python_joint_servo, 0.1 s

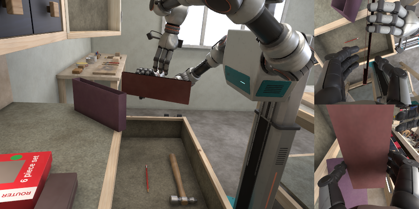R joints 31 37 -48 105 -65 21 113, 554 -11 1073, 39 92 0, 0 0 100, 91, tips 0 -57 145, 23 52 147, 0 52 147, -23 52 147. L joints 122 22 -106 101 -68 76 -39, 470 35 1161, 14 -6 -99, -39 -92 0, 38, tips 0 29 145, 23 -27 146, 0 -27 146, -23 -27 146. Torso joints 730. Camera 585 941 1337, -10 -93 -35, -99 9 6
right.servo_j([0.533, 0.638, -0.838, 1.834, -1.133, 0.367, 1.972])
right.gripper.move(0.091)
right.move_thumb(0.000, -0.057, 0.145)
right.move_index(0.023, 0.052, 0.147)
right.move_middle(0.000, 0.052, 0.147)
right.move_ring(-0.023, 0.052, 0.147)
left.servo_j([2.138, 0.384, -1.859, 1.771, -1.189, 1.329, -0.676])
left.gripper.move(0.038)
left.move_thumb(0.000, 0.029, 0.145)
left.move_index(0.023, -0.027, 0.146)
left.move_middle(0.000, -0.027, 0.146)
left.move_ring(-0.023, -0.027, 0.146)
torso.move(0.730)

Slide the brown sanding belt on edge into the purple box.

right.servo_j([0.533, 0.637, -0.838, 1.834, -1.133, 0.366, 1.974])
right.gripper.move(0.076)
right.move_thumb(0.000, -0.030, 0.144)
right.move_index(0.023, 0.036, 0.147)
right.move_middle(0.000, 0.036, 0.147)
right.move_ring(-0.023, 0.037, 0.147)
left.servo_j([2.130, 0.385, -1.864, 1.783, -1.210, 1.310, -0.664])
